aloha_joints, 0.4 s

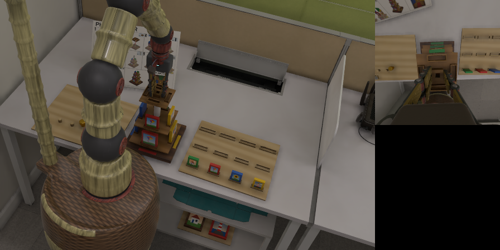R joints -16 1 38 101 0 40 0, 485 134 288, -1 -1 -100, 29 -96 0, 30. Torso joints 311. Base. Camera -556 -586 1454, 60 33 -73, 56 -82 9
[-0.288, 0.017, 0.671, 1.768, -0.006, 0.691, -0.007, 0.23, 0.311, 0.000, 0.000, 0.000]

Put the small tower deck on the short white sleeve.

[-0.285, 0.045, 0.693, 1.762, -0.005, 0.649, -0.001, 0.14, 0.311, 0.000, 0.000, 0.000]
